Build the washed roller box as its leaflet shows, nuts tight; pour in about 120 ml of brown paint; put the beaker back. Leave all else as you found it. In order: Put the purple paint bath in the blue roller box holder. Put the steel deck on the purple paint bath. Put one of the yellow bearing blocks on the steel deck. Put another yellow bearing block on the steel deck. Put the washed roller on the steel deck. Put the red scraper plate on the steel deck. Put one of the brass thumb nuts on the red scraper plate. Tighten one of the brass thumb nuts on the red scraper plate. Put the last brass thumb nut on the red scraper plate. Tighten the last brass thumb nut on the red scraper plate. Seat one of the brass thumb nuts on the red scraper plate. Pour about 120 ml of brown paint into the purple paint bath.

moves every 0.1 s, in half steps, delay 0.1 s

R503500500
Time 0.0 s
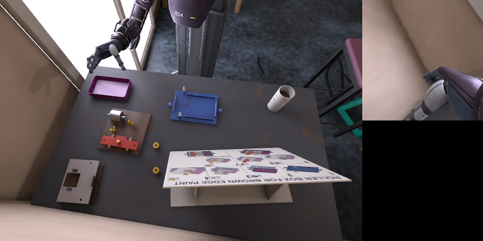C565 R439617354522517404410466474081t513490603i518589604m503590605r489590602l476588586e433668445

hold
Ri501500500r500491501l500498501
Rm501500500r500464495l502480506
Ri502500500m502500500r502446473l505455497
Rr502456456l506448473
Rl504466460
hold
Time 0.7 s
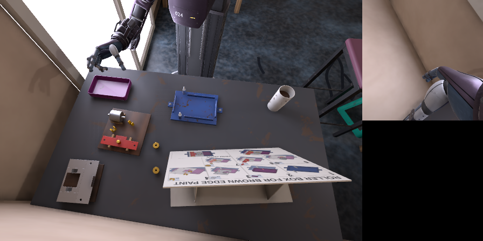C565 R439617354522517404410466474081t513490603i520589604m505590605r491537578l481543583e434668445

Rl500500488
Rr500500498l501500497
R502496499r500500498l501500498
R502488499e498490501
R502478499r500500498l500500499e498478501
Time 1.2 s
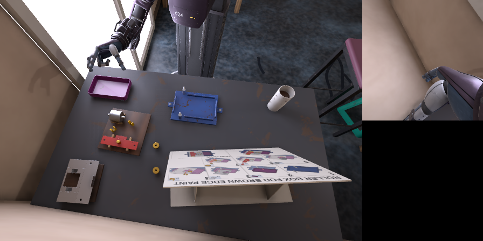C565 R439616354522517404410466474081t513489603i520589604m505590605r491533558l483532551e433668445

R503468500l500501499e500468503
R503460500e500462503
R503450500e499454498
R503442500r500501499e497450493
R503446500e496452495
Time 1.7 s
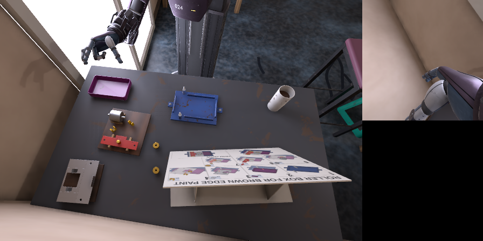C565 R439607354522517404410466474081t513489603i520589604m505590605r491533556l482533550e433660444

R503450500e497454497
R502456499e500456503
R503454500e500454503
R503454500e500454503
R503452500e500454500
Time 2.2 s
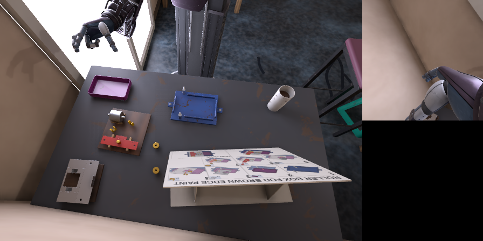C565 R439595354522517404410466474081t513489603i520589604m505590605r491534556l482533550e433648443

R502454499e501454502
R502454499e500454503
R503452500e498452501
R503452500e497452500
R503454500e498454501
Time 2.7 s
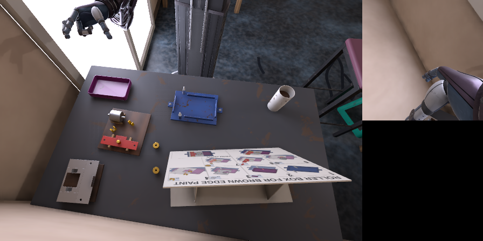C565 R439583354522517404410466474081t513489603i520589604m505590605r491534556l482533550e433636443

R503454500e501456502
R503454500e501456502
R503454500e501454502
R502454499e498454501
R502454499e498454501
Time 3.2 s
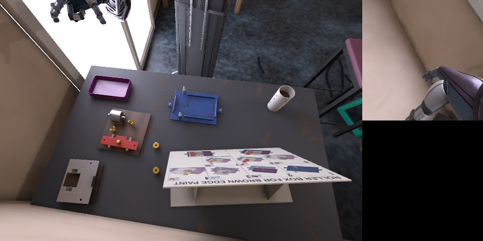C565 R439572354522517404410466474081t513489603i520589604m505590605r491534556l482533550e433625443

R503454500e500454503
R503454500e500454503
R503454500e500454503
R503460500e502456506
R503468500e504460512
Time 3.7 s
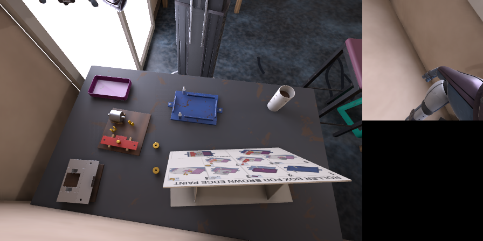C565 R439560354522517404410466474081t513489603i520589604m505590605r491534556l482533550e433614443

R503480500e503474510
hold
hold
hold
R506500498501498502500
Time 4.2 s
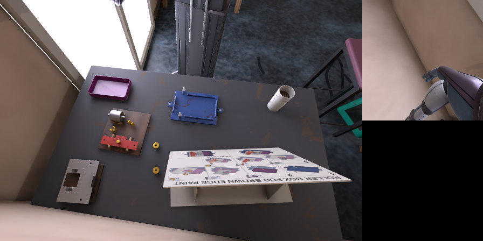C565 R439557354522517404410466474081t513489603i520589604m505590605r491534556l482533550e434608445

R516516495508492509500
R535548490520482522500e489498519
R557586488533470538500e488498533
R576620493543456550500e481494546
R589648508546442558500e472488558
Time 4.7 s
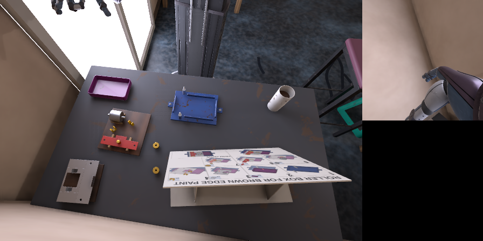C565 R447570352530536412422457455081t513489603i520589604m505590605r491534556l482533550e432608448

R592666531545434559500e467482565
R589672557542430556500e467478568
R579662575536432548500e467474565
R565642584527438537500e470472558
R550616581521446527500e472472548
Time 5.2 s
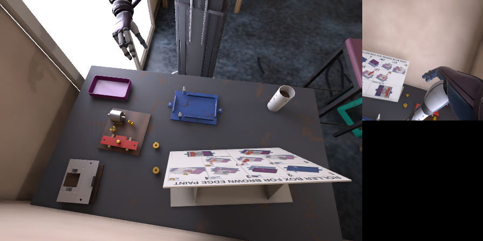C565 R467610365541578452481456412081t513489603i520589604m505590605r491534556l482533550e426605463

R534584568514460517500e479476535
R521550545509474511500e483484521
R510524522
hold
hold
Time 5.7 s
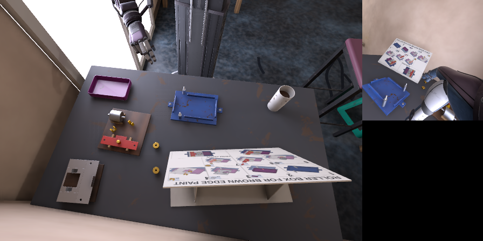C565 R473626377541586469508463407081t513489603i520589604m505590605r491534556l482533550e422600471

hold
R502500499
hold
R503500497
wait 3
R487498500501502502500t500509501i500488501m500491500
R468496502504506505500t500512501i500485501m500488500
R444492504506510511500t500513501i500487500m500488500
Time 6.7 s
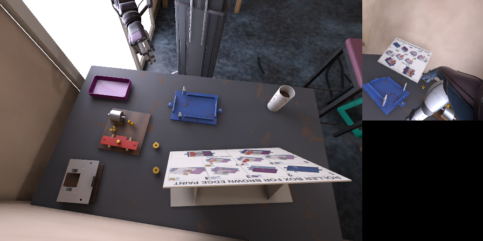C565 R472626377541586470507464407077t513494604i520582606m505585605r491534556l482533550e421600471

R425490506507512515500t500512500i500489500m500488500
R409490509508516517500t500512500i500488500m500488500
R399494509508518517500t500512500i500488500m500488500
R395506507509518518500t500512500i500489500m500488500
R397522506509518518500t500510500i500495500m500493500
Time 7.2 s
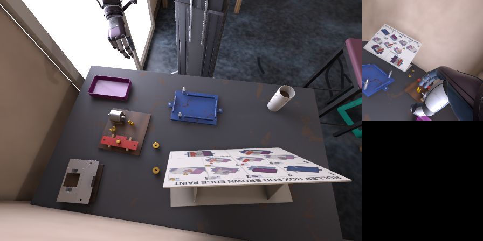C565 R450624379526592471500470404039t513513605i520563605m505566605r491534556l482533550e414591475

R405542507511516517500t500503500i500496500m500495500
R414558508510516515500t500503500m500496500
R425574506508514514500t501508498i500494499m500495499r500500499
R438586503506512511500t500502500i500499500m500498500r500500499
R456590502505508509500i500501500r501500500
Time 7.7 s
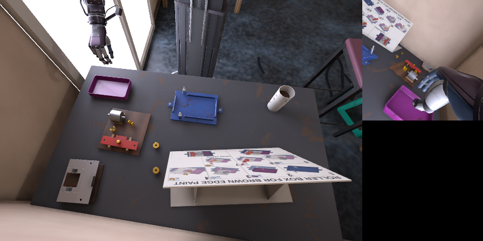C565 R428637381511597476490477403021t513523604i520555605m505557605r492534555l482533550e411586478

R471584503505506506500r500500501
R481562502
R488544502503502503500
R494520499
R500508500r500500499
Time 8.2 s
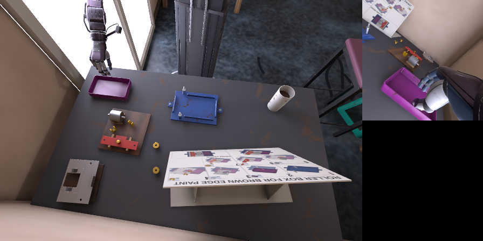C565 R421654382507598479488480403024t513521605i520558605m505557605r492534556l482533550e415592476

hold
hold
hold
R503510500498502501500
R503522500
R503530500
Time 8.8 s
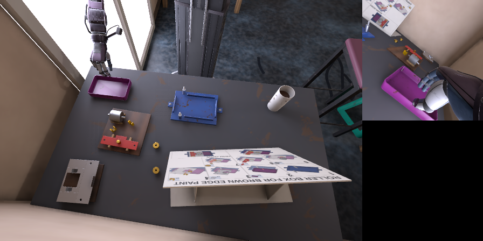C565 R421656382506597478487479403024t513521605i520558605m505557605r492534555l482533550e415593476

R502530499500502500500
R502530499
R502530499
R502526499
R503524500
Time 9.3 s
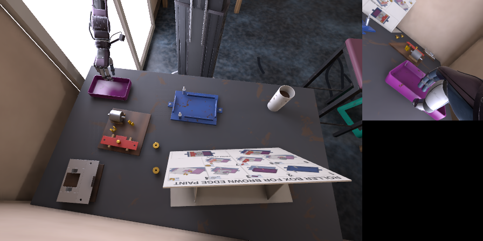C565 R421663382506597478486479403024t513521605i520558605m505557605r492534555l482533550e419597474

R503514500
hold
hold
Rt500506500i500495500m500495500
hold
Ri500495500m500495500
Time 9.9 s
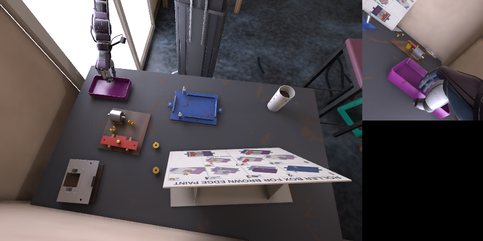C565 R421666382506597478486479403019t513523605i520555605m505555606r492534555l482533550e420598474

Rt500505500i500495500m500495500
Rt500505500i500495500m500495500
Rt500505500i500495500m500494500
Rt500505500i500494500m500494500
Rt500506500i500495500m500494500
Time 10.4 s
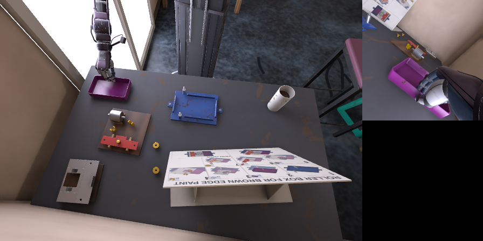C565 R421666382506597478486479403004t513531605i520548606m505547606r492534555l482533550e420598474

R502498499t500506500i500494500
R502488499t502517492i498493496m499492495r500500499l500500499
R502476499t504532481i496485492m498485490r500500498l500500498
R500460500t507541468i494480487m498480484r500500497
R500450500t507539471l501500498
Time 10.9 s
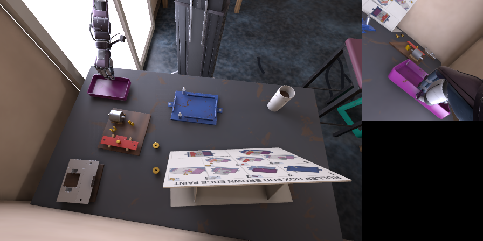C565 R421663382506597478486479403000t513535604i519545605m506544606r492534554l482533549e419597474

R503454500t506538473i495476486m497478484r500500498l501500498
R503466500t505536474r500500498
R503482500r500500498l500500498
R502492499
Rr500500498l500500498
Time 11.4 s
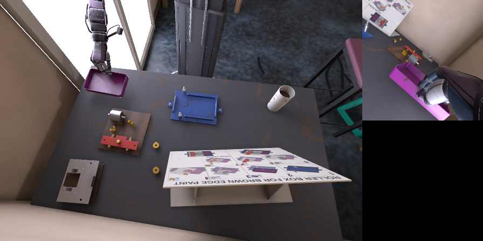C565 R421655382506597478486479403000t514537603i520546605m505545605r492533551l482533546e416593477

hold
hold
R516490495r500501498l500501499
R532480489498500501500
R556468483497498500500
R575460478496498501500
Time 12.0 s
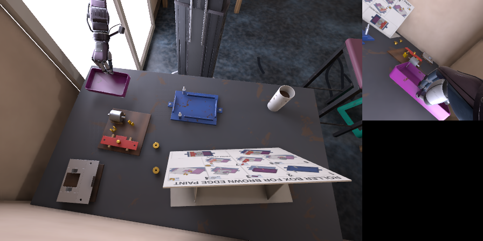C565 R425652381506597478486479403000t514537603i520546605m505545605r492534548l482534544e417594477

R591456473496498501500
R603456469496498501500r499501499l500501499
R607462468496498501500
R609470466496498501500e562550466
R612478467494498499500e570548462
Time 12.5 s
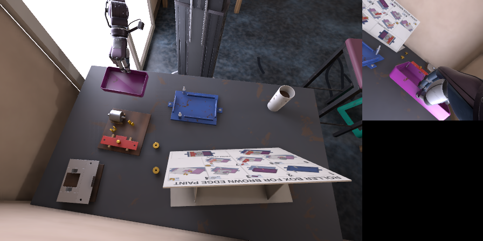C565 R448642374505597475488475404000t514537603i520546605m505545605r491535547l482535543e428605473

R612484467493498501500t504536475r500501500e577546461
R615492467493498501500e587544461
R615496467494498502500e590538461
R617498467496498501500
R616500469493496501500
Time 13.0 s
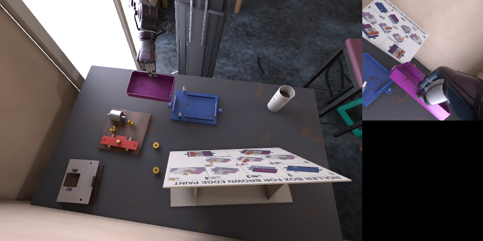C565 R472640366505595470489471405000t514536603i520546605m505545605r491536547l482535543e448616463

R616500471493496501500
R615502477490496500500
R617504480488496502500
R611510485488496502500e579500490
R591528491488496502500
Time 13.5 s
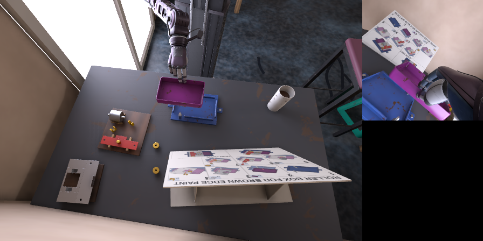C565 R504641359505593463493464407000t514536603i520546605m505545605r491536547l482535543e471620457

R564544497490496500500e530498499
R535548502493496501500e503500497
R515538503e495500497
R504526502
R503516500
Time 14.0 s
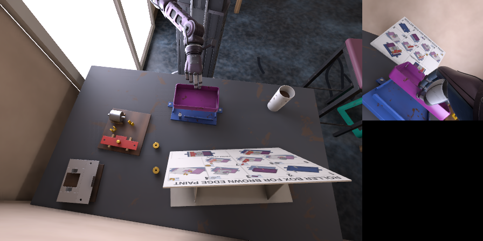C565 R515650358505591458495458409000t513536603i520546605m505545605r491536547l482535543e478620456

R503508500
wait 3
Rt504535476
R500500500
R498502501499502498500
R500506503497504497500
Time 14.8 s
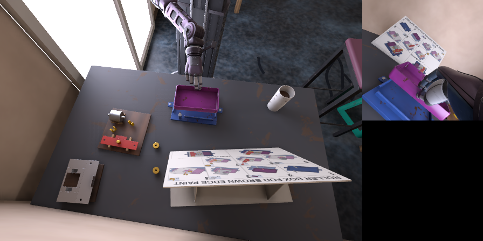C565 R516651359506591458495458409000t513536603i520546605m505545605r491536547l482535543e479619456

R500512503e500500503
R501518502e492500496
R500520500e488500492
R500522500e491500492
R500522500e495502494
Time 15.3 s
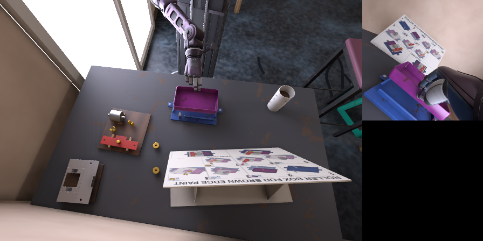C565 R515654359506590457493458410000t513536603i520546605m505545605r491536547l482535543e478619456

R502522499
R502522499
R502522499
R500522500
R500522500
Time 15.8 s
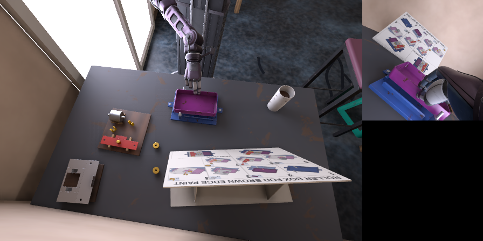C565 R515660359506590457493458410000t513536603i520546605m505545605r491536547l482535543e478620455

R500520500
R502516499t504535477i493475485m497477483e495500491
R502510499
hold
hold
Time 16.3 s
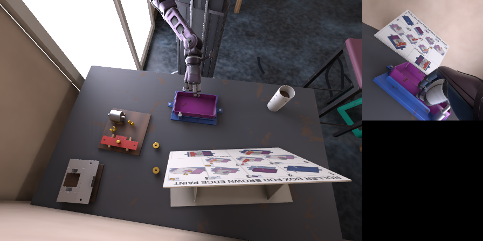C565 R515664359506590457493457410000t513536604i520545605m506544605r491536547l482535543e478620454

Rt502528484i495481490m498482488
Rt500510496i498493498m499493497
Rt500499500i500501500m500501500
Rt500497500i500503500m500503500
Rt500495500i500505499m500505499
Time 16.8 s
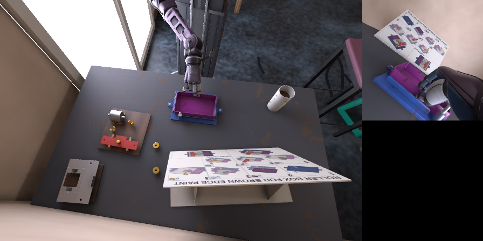C565 R515664359506590457493457410000t513534604i520548606m505546606r491536547l482535543e478620454

Rt499489500i500509499m500509499r500500503l500499503
Rt499488500r500499503
Rt499490501i500504500m500505500r500498506l501498505
Rt500497500i499500500r500499503l500500503
Rt500501500r500500503
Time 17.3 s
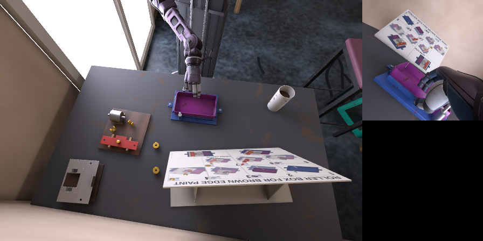C565 R515665359506590457493457410021t512522604i520556605m505555605r491534552l482533547e478620454

Rt500502500i500499500r500500502l500500501
Rl500500501
Rr500500502
Rl500500501
R500492500r500500501
R500476500
R497458500502502499500
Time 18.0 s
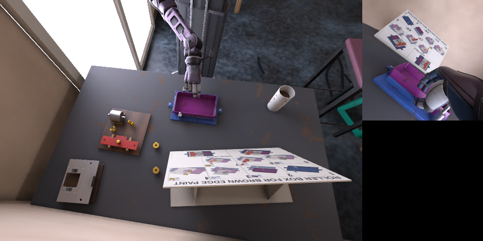C565 R515664359506590457493457410018t513524604i520555605m505555605r491534555l481534549e478620454

R490440500502504496500
R474434500504508492500t500502500i500499500m500499500l501499501
R454434501506516485500t501510497i499495499m500495498r500500499l501499499
R434444501508522478500t500504499i499498499m500498499r500499500l501499500e466500509
R424452502507526474500t501511496i499495498m500495498r500500498l500500499e463500512
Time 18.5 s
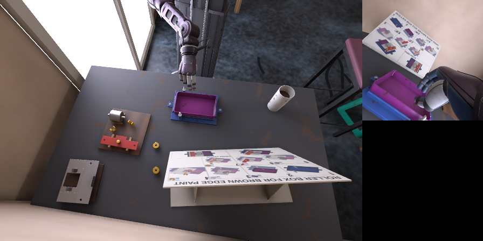C565 R509649359510591459483461409011t513529603i520552605m505553604r492534555l482533549e474620456

R420462500506528472500t500494502i501502501m500502502r500500501l500500501
R420468500506528472500
R422476501505528471500t499492503e450496504
R420484503505528471500e434492501
R419492501503528472500e444492507
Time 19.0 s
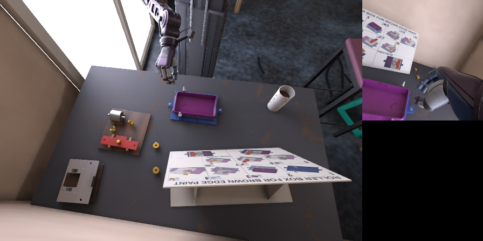C565 R490641360523589460454474415016t513525605i520553605m505554606r492534556l482533550e465620459

R419496501500528472500e464494516
R420500503499528473500
R420502505496528475500
R416502504495532478500
R411502505496536483500
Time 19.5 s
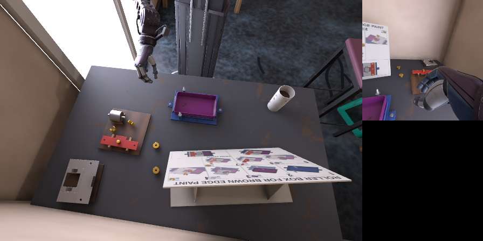C565 R469640361533582453431487429017t512524605i520553605m505554606r492534556l482533550e455618463

R410500503500538487500e496498508
R413500503503538495500
R414500502507538499500
R417500502511538504500
R422500501512538508500
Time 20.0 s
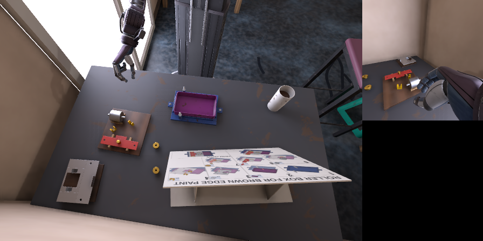C565 R447640362523580445411494454017t512524605i520553605m505554606r492534556l482533550e454618464

R426498500514536512500
R433498500517534515500e503500459
R438498499520532515500
R439500498521532514500
R439498498523532512500
